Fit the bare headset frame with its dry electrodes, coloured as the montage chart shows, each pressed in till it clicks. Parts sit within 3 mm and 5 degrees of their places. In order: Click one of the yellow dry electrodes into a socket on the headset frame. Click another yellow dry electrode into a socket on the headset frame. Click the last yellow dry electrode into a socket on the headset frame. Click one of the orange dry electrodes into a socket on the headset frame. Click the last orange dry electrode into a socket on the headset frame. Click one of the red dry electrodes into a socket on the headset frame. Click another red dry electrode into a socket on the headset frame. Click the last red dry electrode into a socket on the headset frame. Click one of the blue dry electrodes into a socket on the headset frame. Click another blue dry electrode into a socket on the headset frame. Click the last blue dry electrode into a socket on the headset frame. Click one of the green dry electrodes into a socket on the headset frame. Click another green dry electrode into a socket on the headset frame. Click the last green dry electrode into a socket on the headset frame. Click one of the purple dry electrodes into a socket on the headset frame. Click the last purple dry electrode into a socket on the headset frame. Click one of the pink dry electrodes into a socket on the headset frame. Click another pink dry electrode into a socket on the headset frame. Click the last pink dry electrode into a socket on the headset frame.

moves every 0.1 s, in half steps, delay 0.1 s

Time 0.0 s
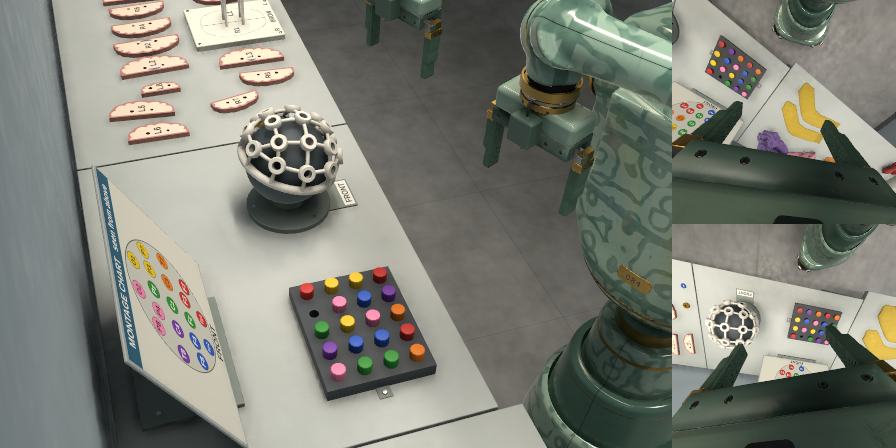C543 R526678538499600500566501425110e573620594 L562669452501600499567499425110e625626420

hold
R502494501 L502494501
R502484501e509474494 L502484501e504482505
R502470501e512454494 L503468502e506466509
R503456502e508448496 L504456501e507456510
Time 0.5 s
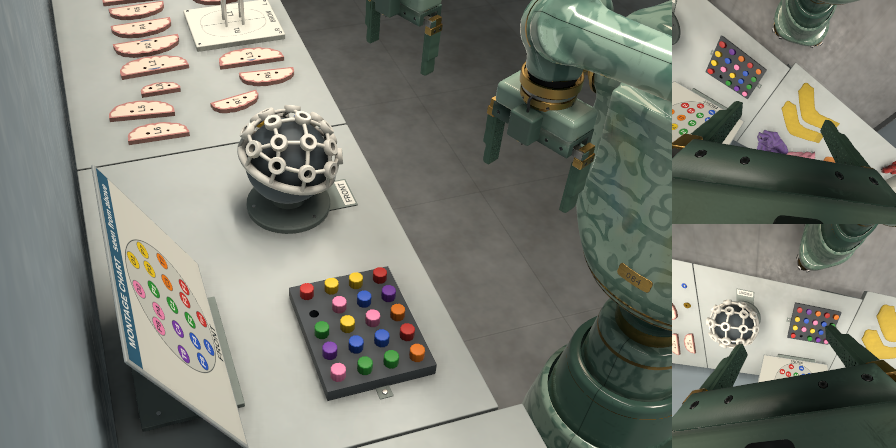C543 R526676538499600500566501425110e574618593 L562666452501600500567499426110e626624420

R503448502e500458503 L503450500e507452515
R500450500e499458504 L500450500e505452513
R498454499e498460503 L499452502e505456511
R500456500e503452500 L500458500e504458508
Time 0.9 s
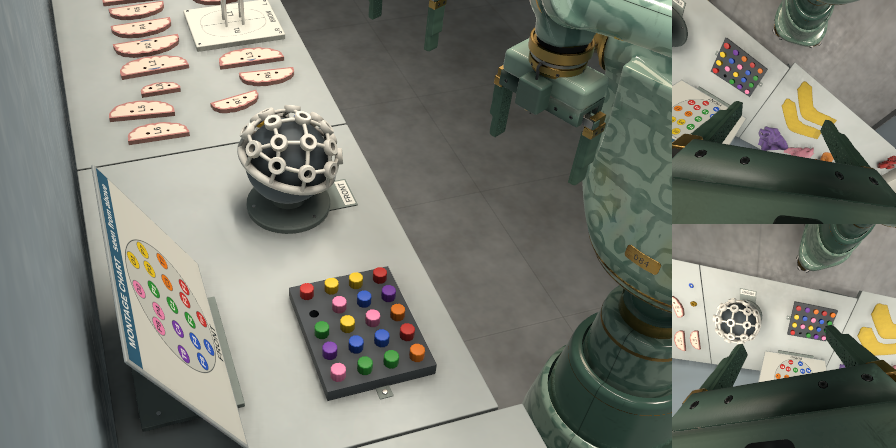C543 R527665538499600500566501425110e575608593 L563656453501600500567499425110e627614423

R503456500e504450498 L501456498e504456508
R503456500e503452500 L501456498e504456508
R500456500e501454498 L500456500e503458507
R498456499e501454498 L500456500e503458507
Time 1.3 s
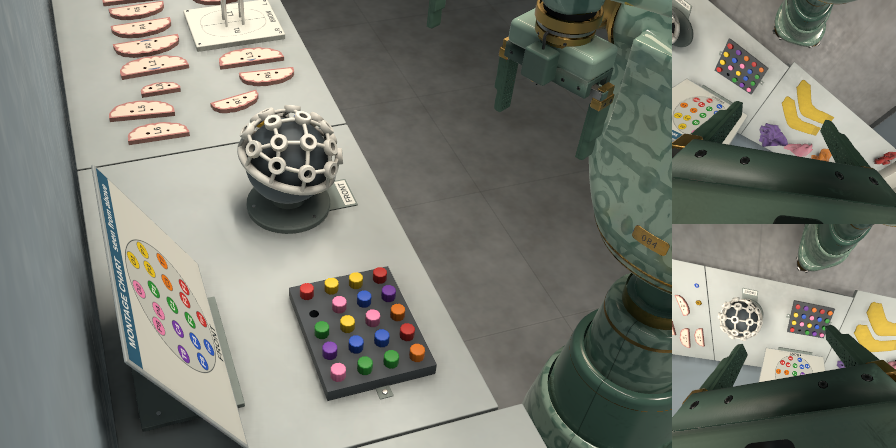C543 R527655538499600500566501425110e575597593 L563646452501600500567499425110e628604425

R498456499e501454498 L500458500e503458507
R501460498e507448493 L501462498e502460504
R501470498e506448492 L501470498e501464498
R501482498e501468496 L501482498e501476498
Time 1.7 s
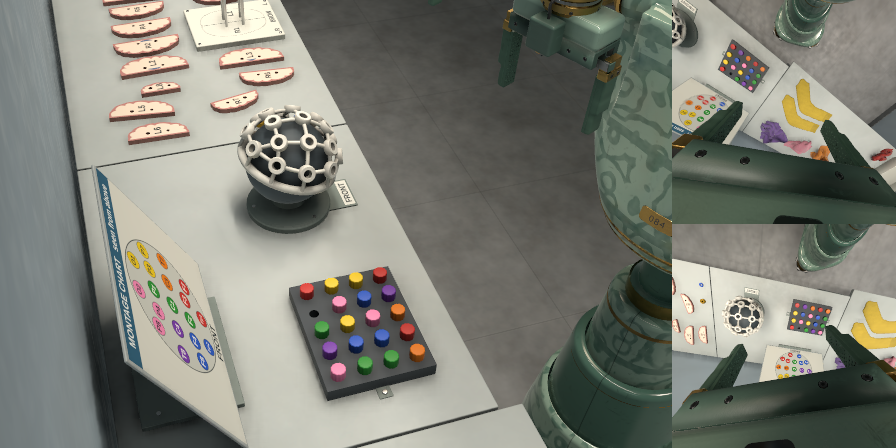C543 R527646538499600500566501425110e575586592 L562637452501600500567499425110e628595426

R500494500
hold
hold
hold
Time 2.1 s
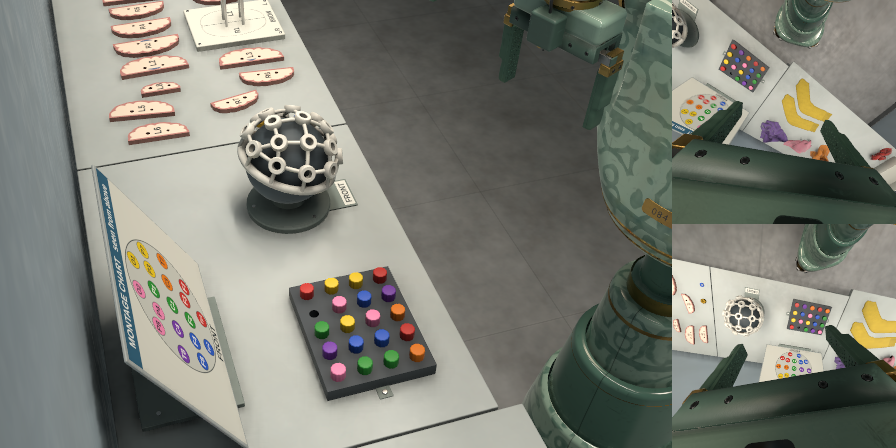C543 R526645538499600500566501425110e575583591 L562636452501600500567499425110e629592426

L502498501
B500498501
B500493502
R499500502 B499486504
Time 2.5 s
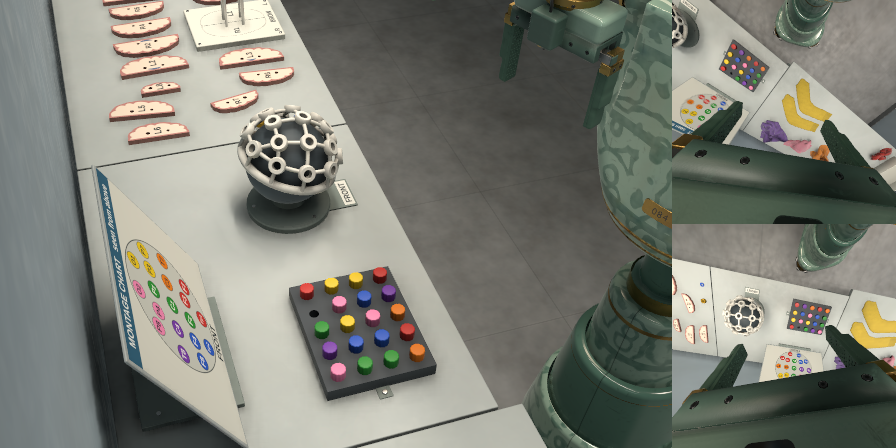C543 R526645538499600500566501425110e575583592 L562636452501600500567499426110e628592426

B499479507
B499473509
B498468510
B498463511
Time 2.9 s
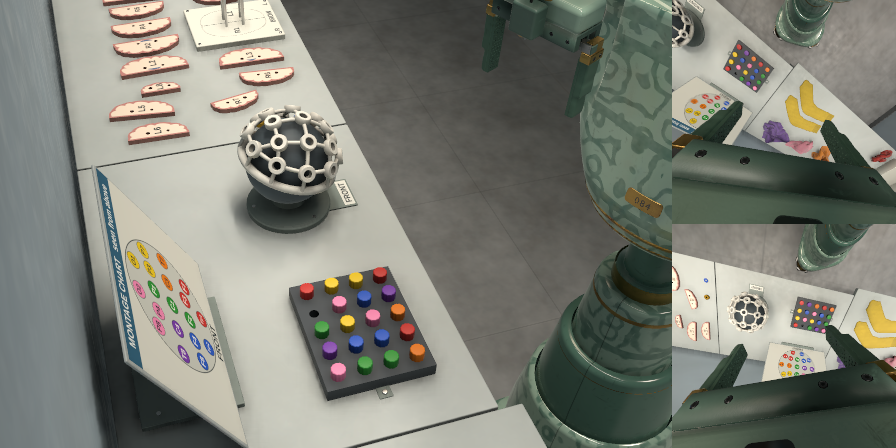C543 R519645543499600500568501427110e568583597 L557636458501600500568499427110e625592432

B498460513
B498459513
B498459513
B498461512
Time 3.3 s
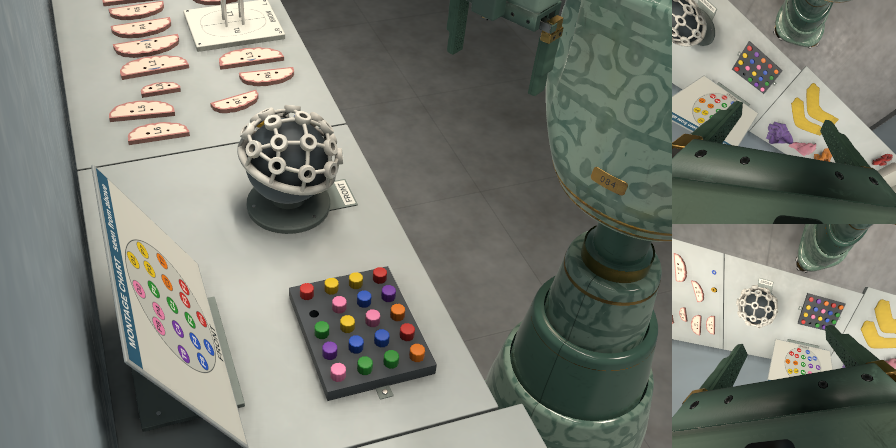C543 R507645552499600500571501429110e554583607 L548636469501600500571499430110e617592445

B498464512
B499468510
B499472509
B499478507
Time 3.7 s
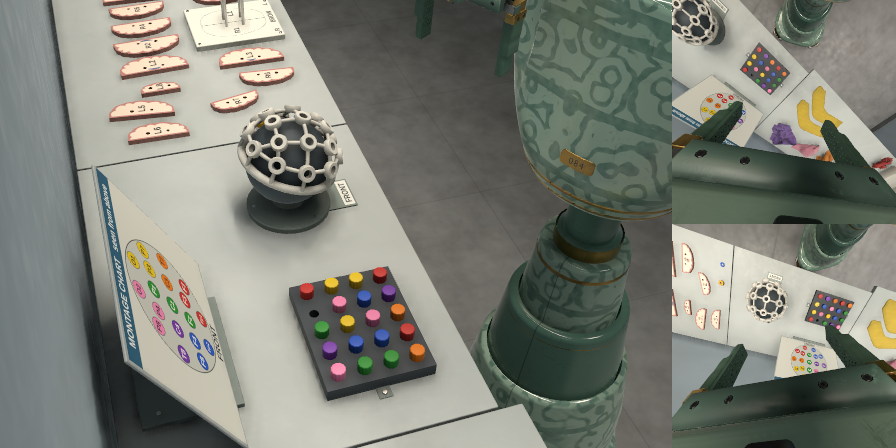C543 R496645559499600500573501432110e541583616 L539636477501600500573499432110e609592456

B499486505
B500493502
hold
hold
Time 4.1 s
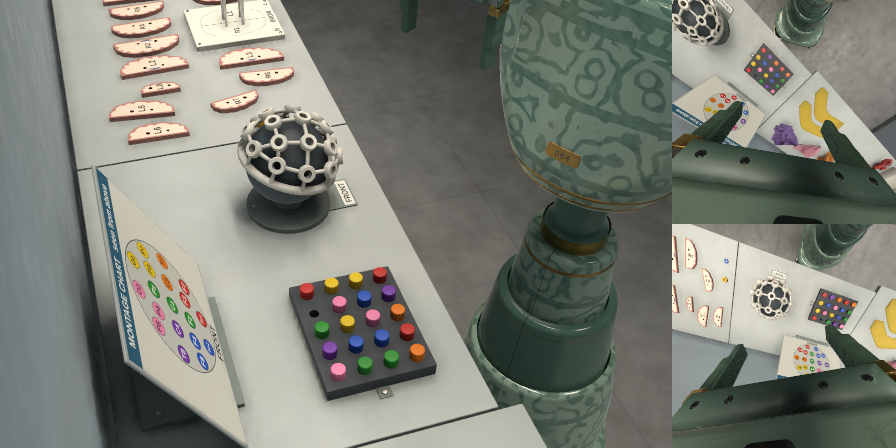C543 R491645561499600500574500433110e534583619 L536636480501600500574499433110e605592461

hold
hold
hold
R501500498
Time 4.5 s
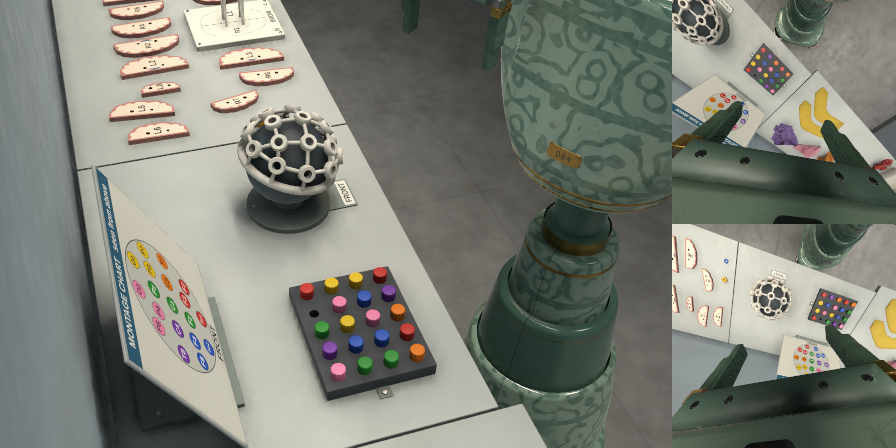C543 R492645561499600500574501433110e535583619 L536636480501600500574499433110e605592461

R504506491497500498500
R504516481492500497500
R504526471486500495500e484510501
R506534460480500493500e481512499
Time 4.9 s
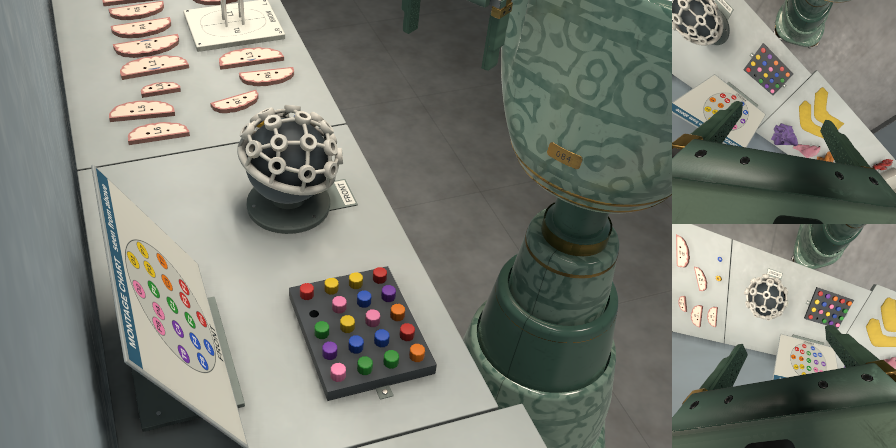C543 R492648558501600496574497433110e533584619 L537636479501600500574499433110e605592461

R510542451477498491500e472520502
R511552444471498489500e461536509
R502564452465494487500e455558522
R493574468464486489500e452580532
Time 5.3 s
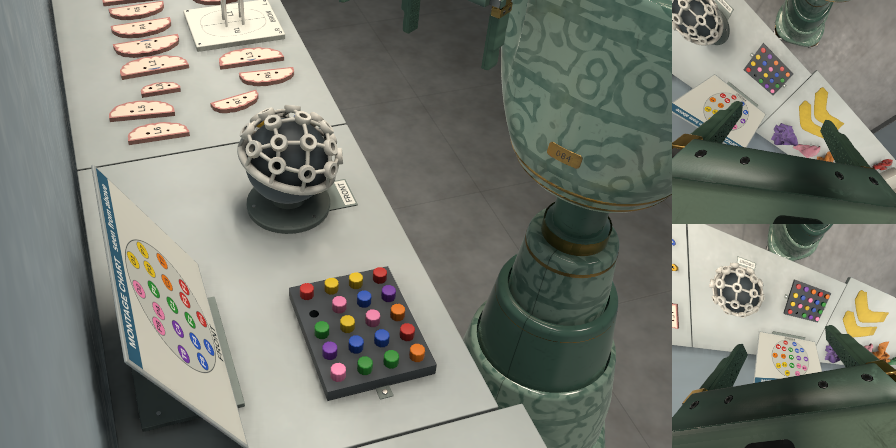C543 R494658547508597477574479436110e527588620 L537636479501600500574499433110e605592461

R490582476464482489500e453594535
R498590472463478490500e452606530
R512596459463476493500
R527602445462474495500
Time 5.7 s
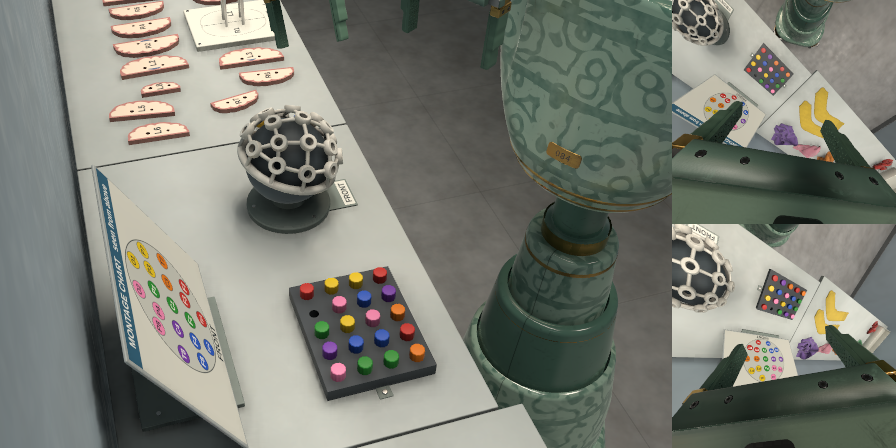C543 R492677541521586454579457457110e516608626 L536636480501600500574499433110e605592461

R544604435461470497500
R553606432464466502500
R550610447479458509500
R538616463496450519500e473628451
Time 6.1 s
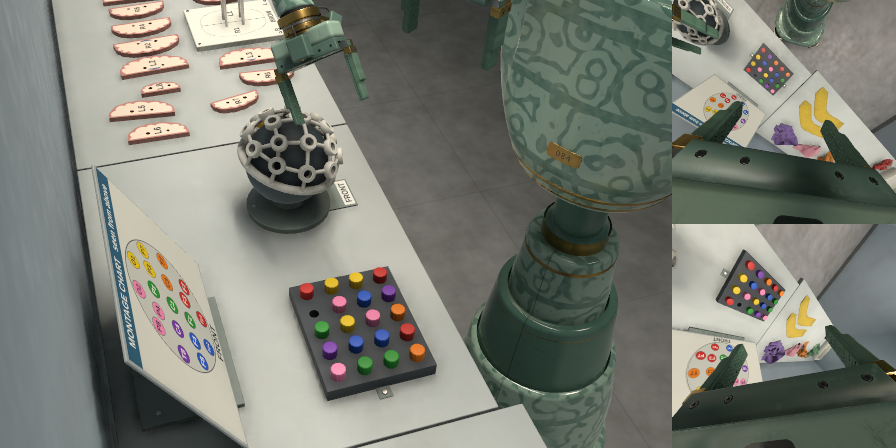C543 R502700527536572440586449490110e507635626 L536636480501600500574499433110e605592461

R529618469509446526500e474612433
R527614465512442531500e478600418
R527608463513442534500e485592411
R523596457513442534500e490578404
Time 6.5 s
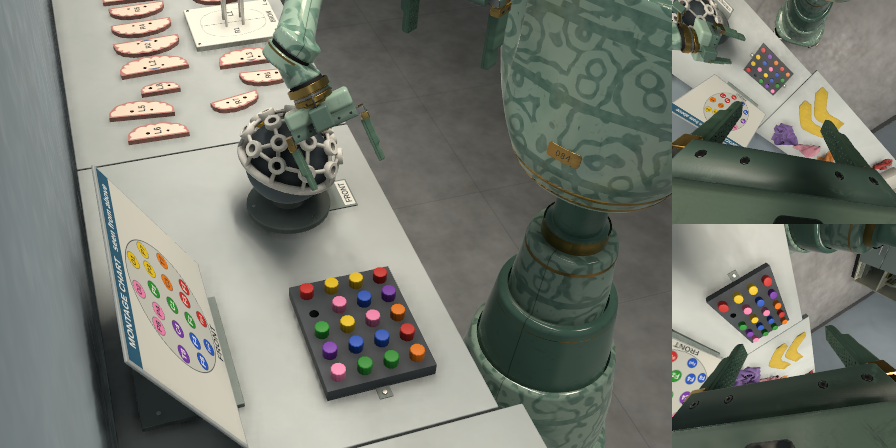C543 R508726520542582461590466526110e502661612 L536636480501600500574499433110e605592461

R518582454513444537500
R512566449512448538500
R507552449512450538500
R504538449512456535500
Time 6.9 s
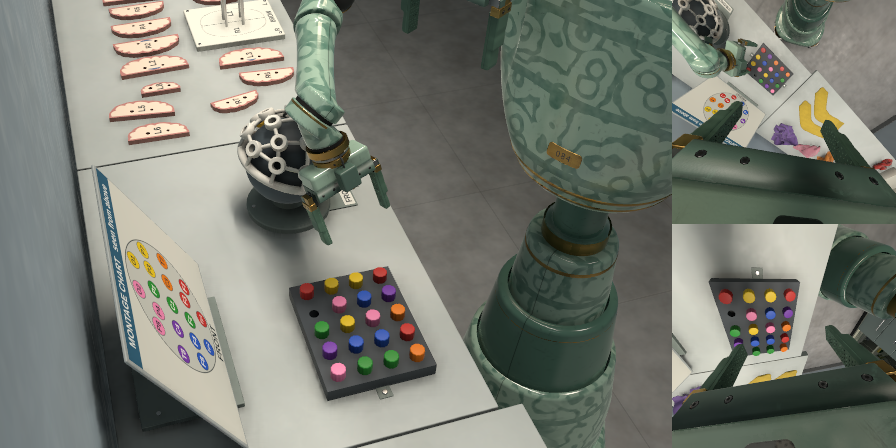C543 R512743509530594485579484560110e500676591 L536636480501600500574499433110e605592461

R500526451508462533500
R497516456508466530500
R497508463506472526500
R497502470502480521500
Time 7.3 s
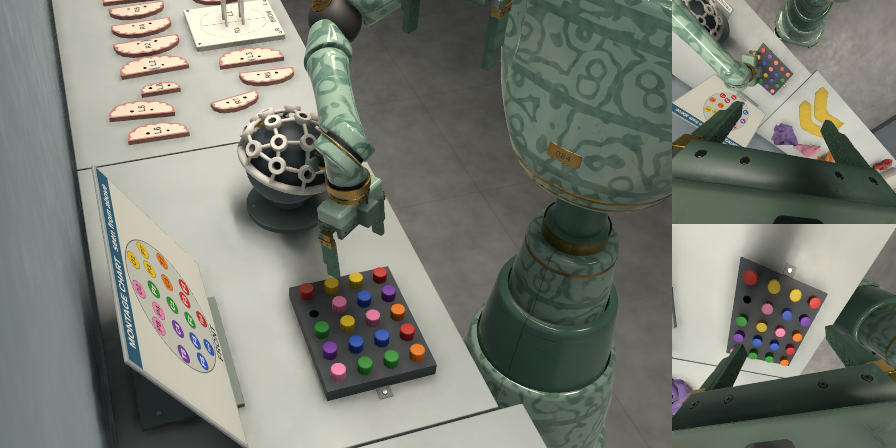C543 R512748499509600498561496579110e502681572 L536636479501600500574499433110e605592461

R498500479502486514500
R501500488501492508500
hold
hold
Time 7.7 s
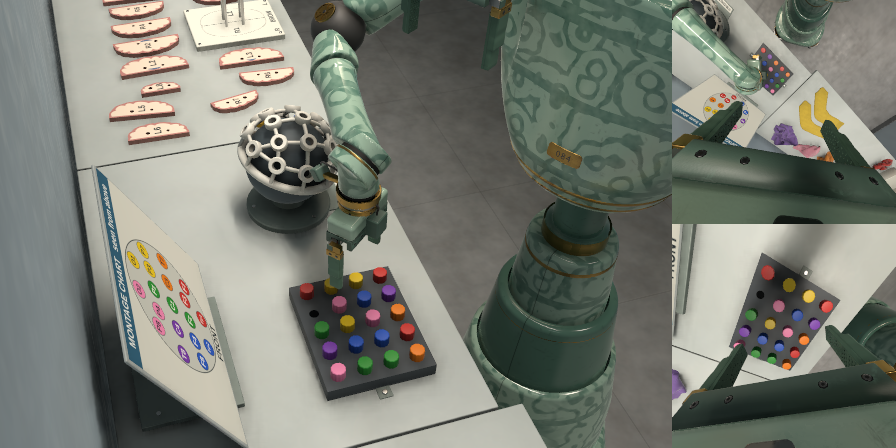C543 R511749494500600500553500585110e503682566 L536636479501600500574499433110e605592461

hold
hold
R497512490503500502460
R494528481505500506460
R489544470508500516460
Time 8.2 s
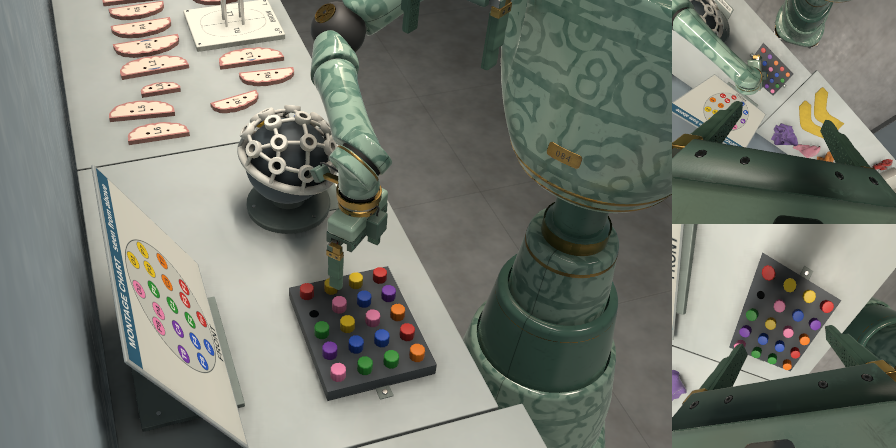C543 R511750494499600501554500584099e504682564 L536636480501600500574499433110e605592461

R488556465513502524467
R491560471514502525500
R494558481514500522500
R497550490508500516500
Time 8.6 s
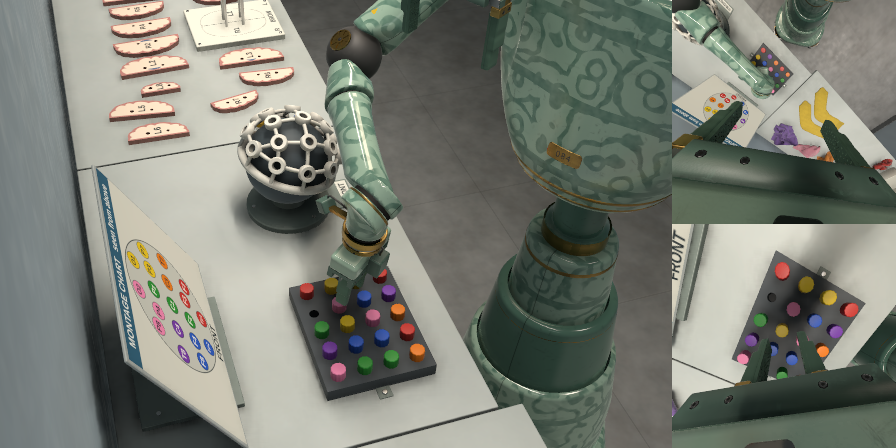C543 R508761487486598510554499584037e511686551 L536636479501600500574499433110e605592461

R500540497503500510500
R499524502
R502512501
R502506501
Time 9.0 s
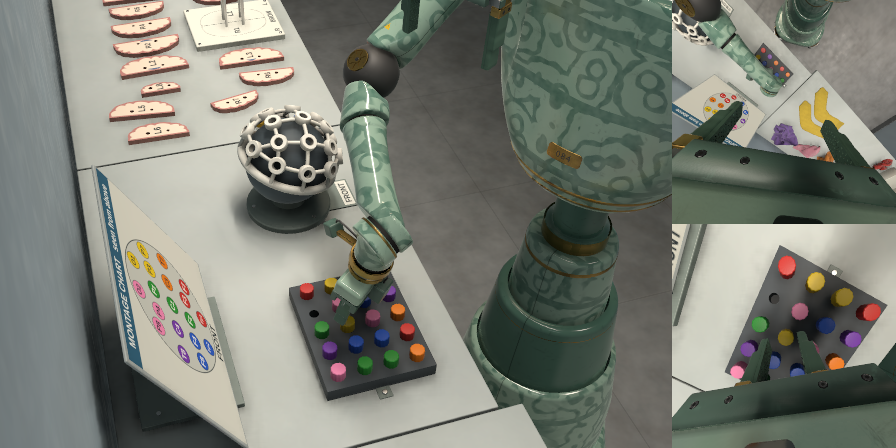C543 R508770486478597514554500584037e517689545 L536636480501600500574499433110e605592461

hold
hold
R500498500
hold
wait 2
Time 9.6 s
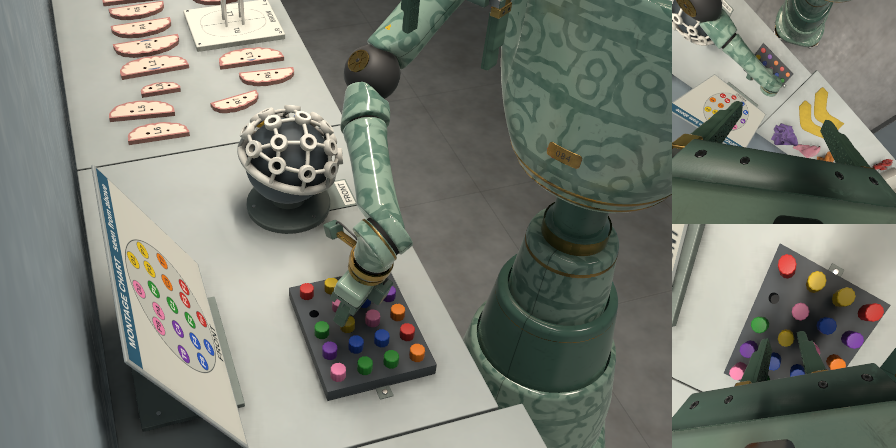C543 R508771486478597514554500584037e517690545 L536636480501600500574499433110e605592461

R502518501
R502536501
R502536501
R500524500
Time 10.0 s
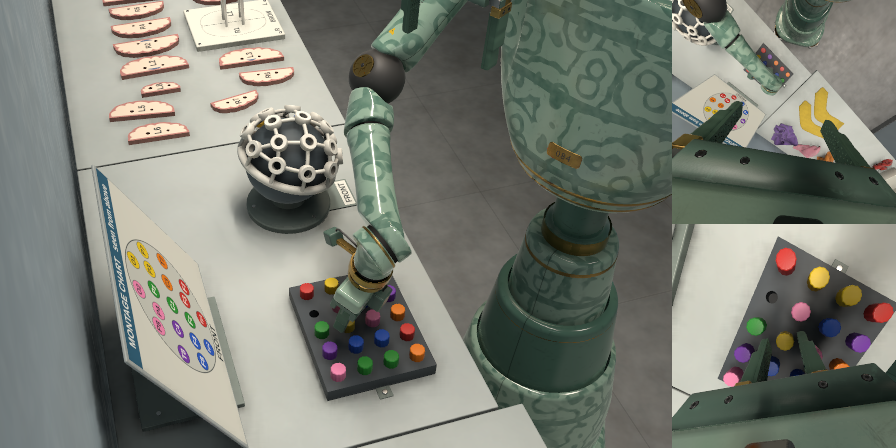C543 R508776486478597514554500584037e519691544 L536636480501600500574499433110e605592461

R500512500
hold
hold
R500498500500500500475
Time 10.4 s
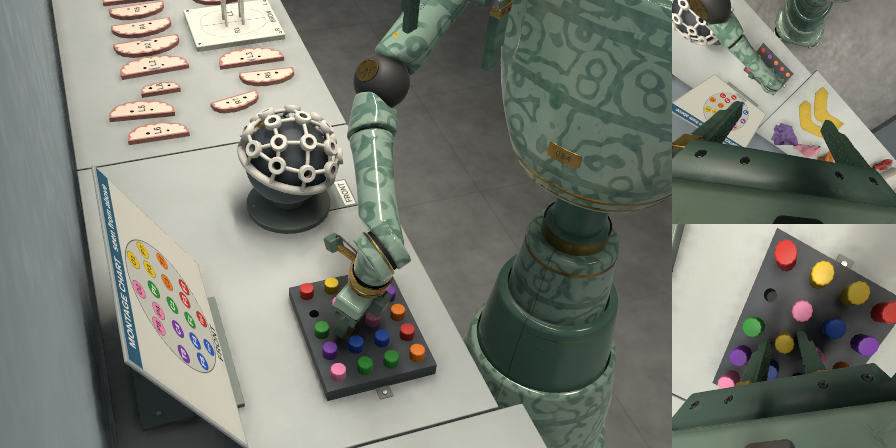C543 R508778486478597514554500584037e521692543 L536636480501600500574499433110e605592461

hold
hold
R502500501
hold
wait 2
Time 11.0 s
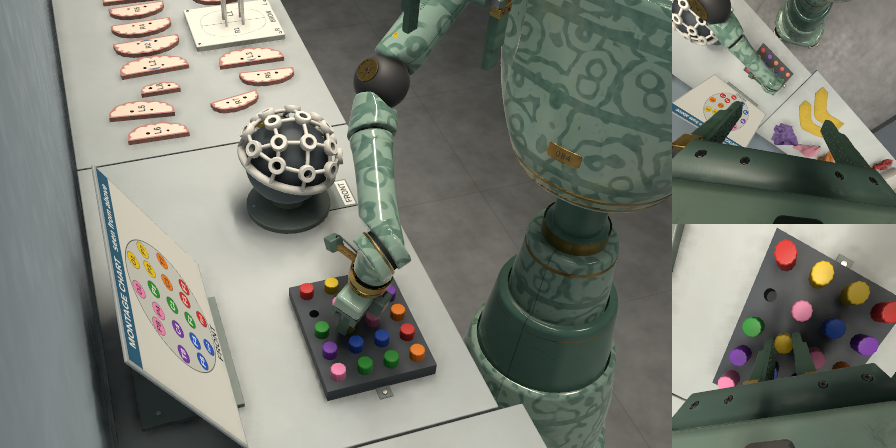C543 R508778486478597514554500584023e521692543 L536636480501600500574499433110e605592461

R500480500
R499458502
R498430503
R495412511500502497500
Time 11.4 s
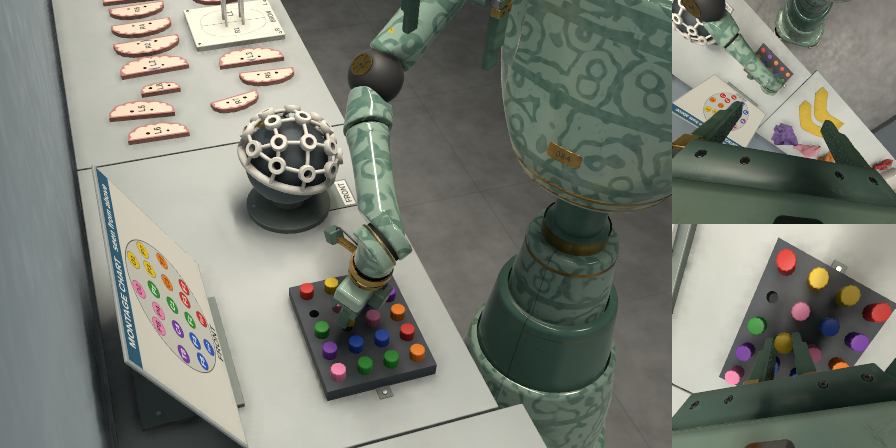C543 R508772487478597514554500584023e519691545 L536636479501600500574499433110e605592461

R483412534498504496500
R469424557496504495500
R462432571494506491500
R459436579494510488500
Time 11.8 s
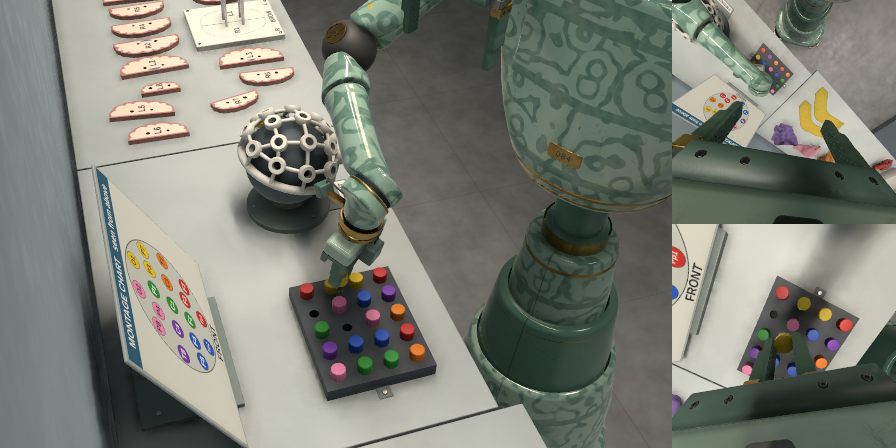C543 R503754495481598511556502583023e508685557 L537636479501600500574499433110e605592461

R457438580494510488500
R457440580492510487500
R457440580492510487500
R457440580492510487500
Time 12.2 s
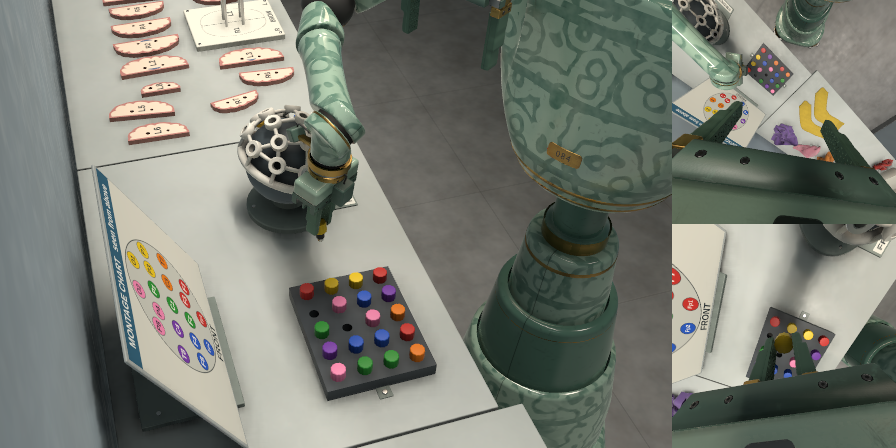C543 R494741512490599506562502578023e499676578 L536636479501600500574499433110e605592461

R457440580492510487500
R457442580492510487500
R455442581492508487500
R456442582492508487500
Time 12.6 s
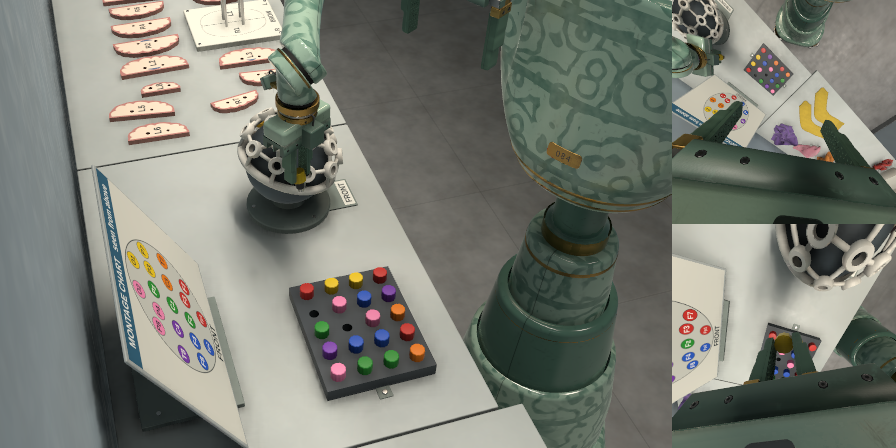C543 R485728529500600500568501574023e497664598 L536636480501600500574499433110e605592461

R456446582492510487500
R456450582492510487500
R457456587493508485500
R459466591493508485500
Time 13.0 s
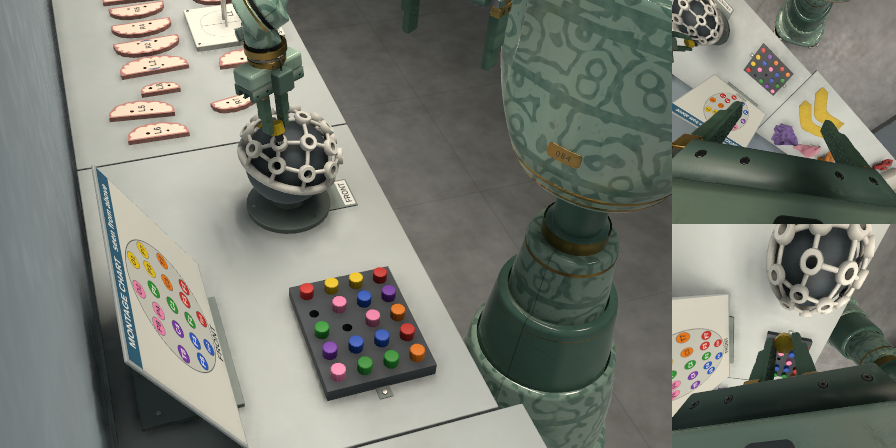C543 R475717547509599493572498569023e500651614 L536636480501600500574499433110e605592461

R461480595492510487500
R463492599494510488500
R467504602495508487500
R471518600497506488500
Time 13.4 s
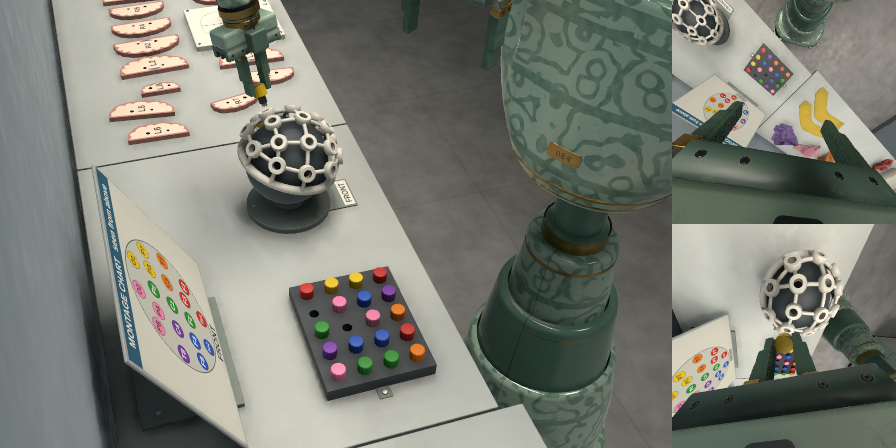C543 R467713568518597487576494564023e506641624 L537636480501600500574499433110e605592461

R479536591496504492500
R490548576496504495500
R504550540
R514546505
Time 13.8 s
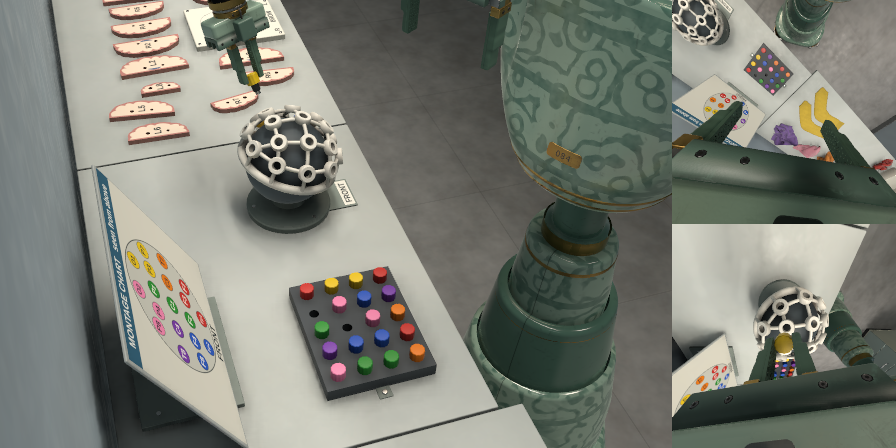C543 R463722587524595483578492562023e508638627 L536636480501600500574499433110e605592461

R514532490
R509514491
R504504498
hold
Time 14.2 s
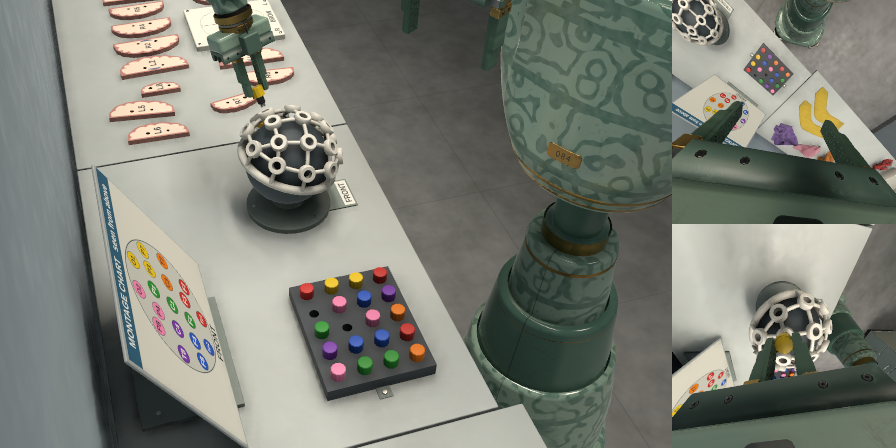C543 R465728585524596483578492562023e507640626 L536636479501600500574499433110e605592461

hold
R501498498
hold
hold
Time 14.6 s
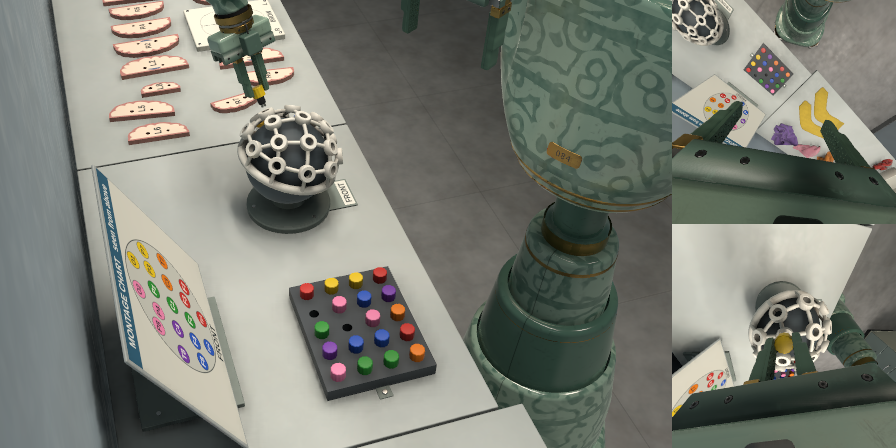C543 R466728585524596483578491562023e507640626 L536636480501600500574499433110e605592461

hold
R502502497501500498500
R503508492
R507516490
R513522489
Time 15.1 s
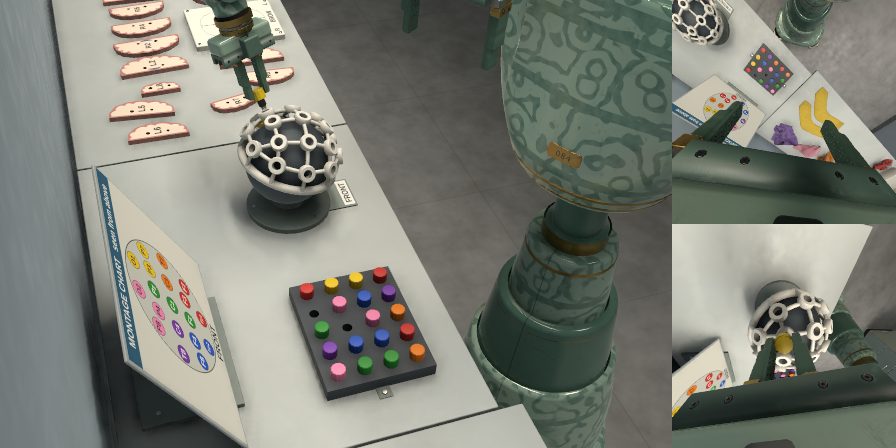C543 R466729584525596484578491562023e507641626 L536636480501600500574499433110e605592461

R514526490
R514526488
R513524489
R514524488498500499500
